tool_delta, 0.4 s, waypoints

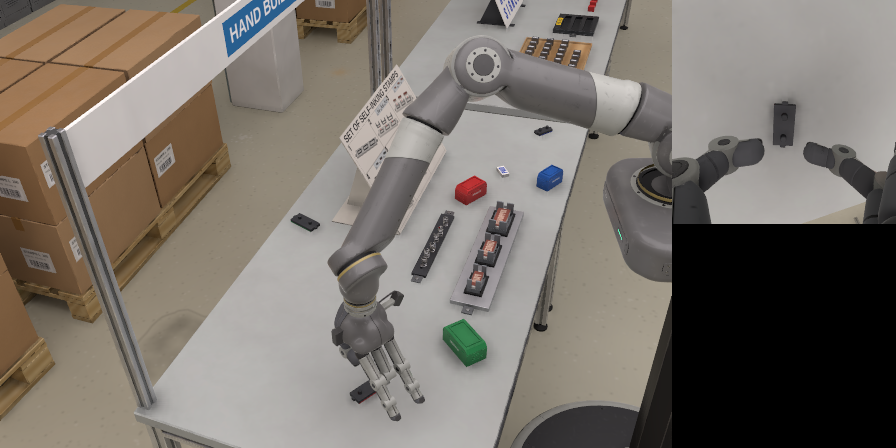R -22 1105 970, 0 100 0, 60 0 -80, 38, tips 0 -32 158, 30 123 159, 0 30 160, -30 125 156. Base. Camera 2028, -4 60 80, 100 7 0

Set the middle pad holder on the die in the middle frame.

R499501544500500500501t500499500i500502498m500500500r500500500 B500500500
